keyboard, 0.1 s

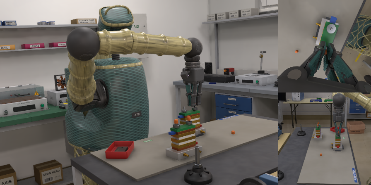R 221 260 1371, 0 100 0, -55 0 83, 7. Camera 410, -1 15 99, 100 6 0

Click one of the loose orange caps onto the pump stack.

> a1 f1 x6
